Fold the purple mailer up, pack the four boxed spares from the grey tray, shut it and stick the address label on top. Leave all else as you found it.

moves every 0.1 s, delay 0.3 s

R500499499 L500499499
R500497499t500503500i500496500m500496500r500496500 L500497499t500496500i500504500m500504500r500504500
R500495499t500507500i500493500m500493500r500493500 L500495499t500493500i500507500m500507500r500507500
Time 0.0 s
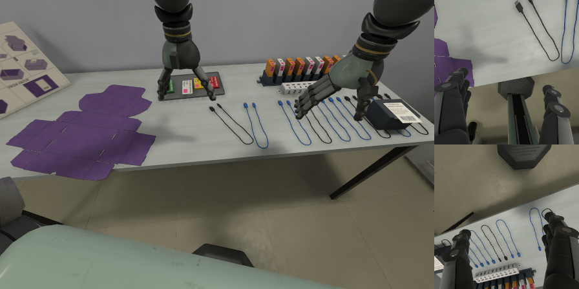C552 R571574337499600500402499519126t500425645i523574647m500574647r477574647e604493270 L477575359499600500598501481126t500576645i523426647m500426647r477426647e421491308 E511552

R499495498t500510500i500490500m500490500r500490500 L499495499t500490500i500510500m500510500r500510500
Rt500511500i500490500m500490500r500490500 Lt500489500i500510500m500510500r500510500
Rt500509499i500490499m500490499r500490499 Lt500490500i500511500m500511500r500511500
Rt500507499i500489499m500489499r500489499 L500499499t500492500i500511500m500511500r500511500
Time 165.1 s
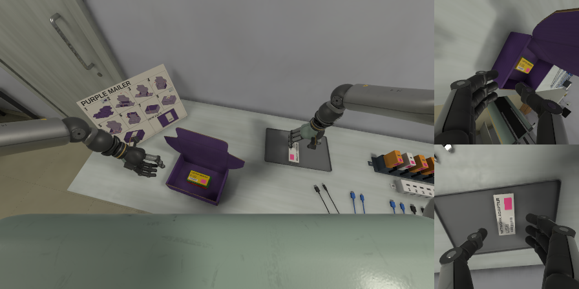C560 R598676354496600501403496523069t500456645i523542647m500543647r477542647e621558298 L436667320558581492581443515030t500525645i523477647m500477647r477477646e361558277 E500560

hold
R500516499t500502500i500498500m500498500r500498500e491508509
R501532499i500499500m500499500r500499500
R501539499t500506500i500497500m500497500r500497500
R501536500t500503500
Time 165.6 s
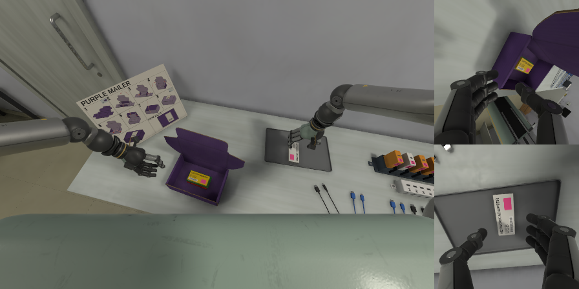C560 R598679354496600501403496523070t500456645i523542647m500543647r477542647e620559299 L436666320558581492581443515030t500525645i523477647m500477647r477477646e361558277 E500560

R500526499t500503500
R500514499t500507500i500496500m500496500r500496500
R500504499t500501500i500499500m500499500r500499500
R499502498500499500500t500505500i500497500m500497500r500497500
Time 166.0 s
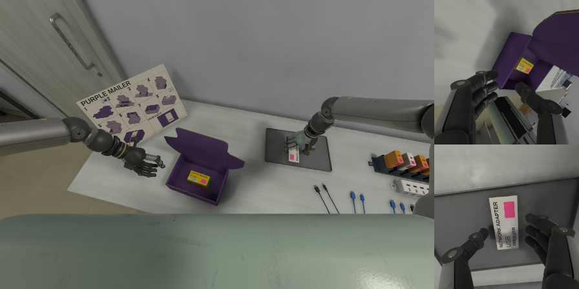C560 R598693354496600500403496523064t500459645i523540647m500541647r477540647e614568302 L436667320558581492581444515030t500525645i523477647m500477647r477477646e361558276 E500560

Rt500509499i500495500m500495500r500495500
R500502499t500512498i500494499m500494499r500494499
Rt500501500i500499500m500499500r500499500
Rt500501501i500498500m500498500r500498500
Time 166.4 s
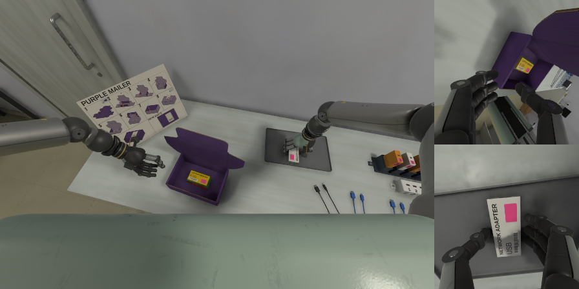C560 R598695354497600501403497522060t500461645i523538647m500538647r477538647e614569303 L436667320558581492581443515030t500525645i523477647m500477647r477477646e362558277 E500560

Rt500502501i500496500m500496500r500496500
Rt500504501i500495500m500495500r500495500
Ri500495500m500495500r500495500
Rt500499500i500499500m500495500r500495500
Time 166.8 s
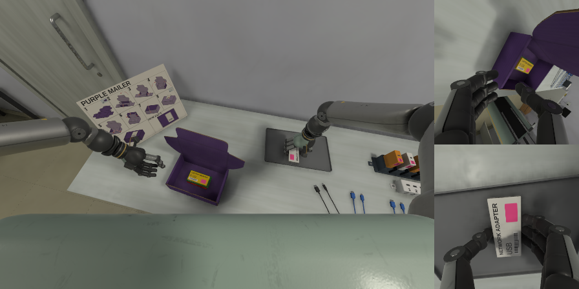C560 R598695354497600500402497522051t500466644i523534647m500535646r477534646e614569303 L436667320558581492581443515030t500525645i523477647m500477647r477477646e362558277 E500560

Rt500503500i500499500m500499500r500499500
Rt500508498i500497499m500498499r500498499
Rt500513498i500494499m500496499r500496499
Rt500513497r500495499
Rt500513498m500495499
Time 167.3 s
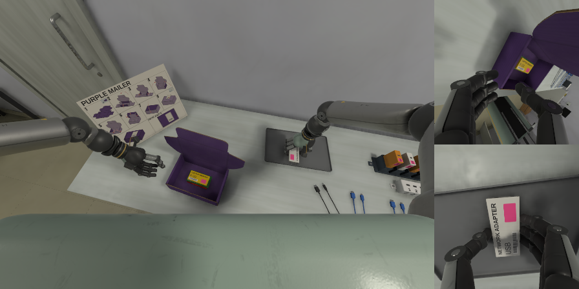C560 R598695354498600500402497522047t500466645i523531647m500531647r477531647e614569303 L436667320558581492581443515030t500525645i523477647m500477647r477477646e362558277 E500560

Ri500494499m500494499r500494499
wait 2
R499495498
R499485498
R499464498
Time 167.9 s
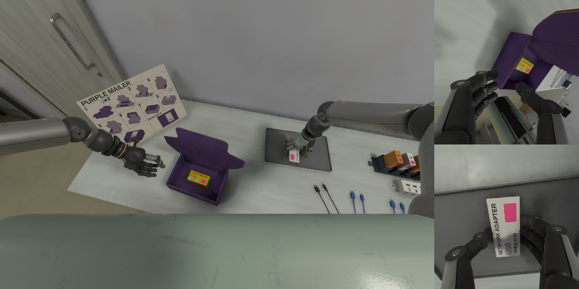C560 R598695354497600500402497522045t500467644i523530646m500530646r477530646e614569303 L436667320558581492581443515030t500525645i523477647m500477647r477477646e362558277 E500560

R495447493500498500500e518466490
R484454476500494500500e519469486
R473469460500489500500
R467483452499486500500
